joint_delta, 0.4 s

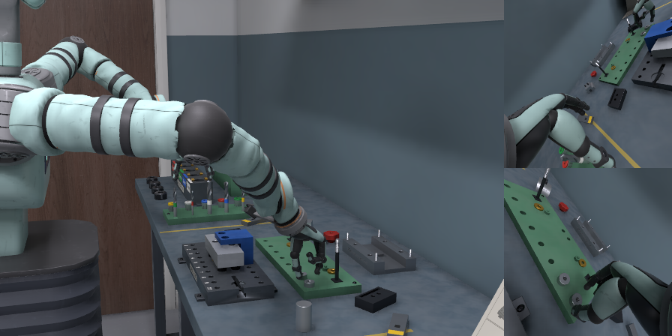R joints 84 49 -102 88 62 -41 79, 576 -151 49, 0 0 -100, 96 27 0, 19, tips 13 17 104, 13 61 106, 5 36 62. L joints 105 97 -123 127 65 -35 65, 426 323 156, 1 0 -100, -97 25 -1, 79, tips 13 6 104, 20 -85 105, 6 -86 105. Torso joints 310. Base. Camera 157 -1240 500, 26 94 -20, 96 -27 -1

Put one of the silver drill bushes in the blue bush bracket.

R497498500497498502499499t500500500i500500500m501500500 L498499501501497500504501t500500500i500499500m500501500 B500500500
